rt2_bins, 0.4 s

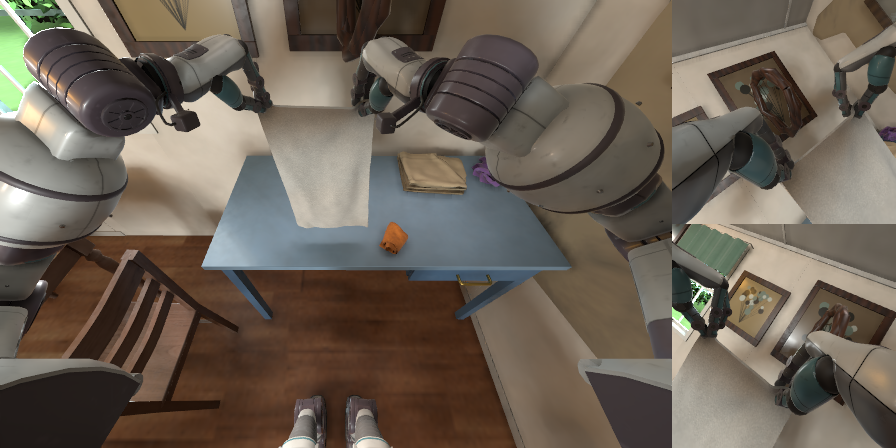R 580 -54 1335, 59 24 -77, 72 28 64, 0, tips 21 45 154, 31 65 155, 6 61 154. L 582 153 1337, 56 -30 -77, -68 36 -64, 0, tips 20 -48 154, 31 -58 153, 5 -62 155. Base. Head 0 52. Camera 100 0 1543, 61 0 -79, 0 -100 0

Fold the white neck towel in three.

0 128 128 128 128 128 128 255 128 128 128 128 128 128 128 128 128 128 128 128 128 128 128 255 128 128 128 128 128 128 128 128 128 128 128 128 128 128
